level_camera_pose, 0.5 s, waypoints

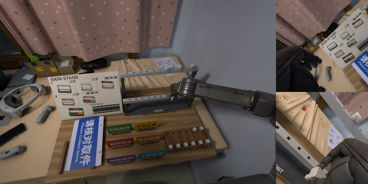R 197 554 433, 11 99 1, -13 0 99, 7, tips 13 25 104, 13 53 105, 5 38 53, -8 35 47, -18 35 43. L -411 239 81, 0 100 0, 14 0 -99, 81, tips 13 10 103, 18 -89 104, 3 -90 105, -11 -90 102, -24 -88 86. Base. Head -8 50. Camera 821, 0 77 64, 100 0 0
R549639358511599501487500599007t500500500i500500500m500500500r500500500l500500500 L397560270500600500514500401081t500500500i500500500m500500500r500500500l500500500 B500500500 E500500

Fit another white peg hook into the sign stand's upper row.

R525610386511599501487500599000t501511496i502488496r500499501
